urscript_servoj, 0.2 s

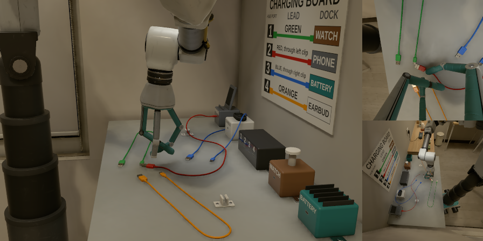R joints 61 64 -99 120 -114 64 -71, 280 -205 19, -8 10 -99, 66 -74 -12, 42, tips 0 52 155, 13 7 167, -13 7 168. Torso joints 447. Base. Camera -8 -1017 362, 40 88 -27, 91 -41 0
servoj([1.0619, 1.1224, -1.7293, 2.0959, -1.9901, 1.1245, -1.2463])
rq_move(194)
set_thumb([0.000, 0.052, 0.155])
set_index([0.013, 0.007, 0.167])
set_middle([-0.013, 0.007, 0.168])
set_torso([0.447])
set_base([0.000, 0.000, 0.0000])

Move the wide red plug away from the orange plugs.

servoj([1.0386, 1.0998, -1.7374, 2.0563, -2.0085, 1.1061, -1.2505])
rq_move(193)
set_thumb([0.000, 0.053, 0.154])
set_index([0.013, 0.008, 0.168])
set_base([0.000, 0.000, -0.0001])
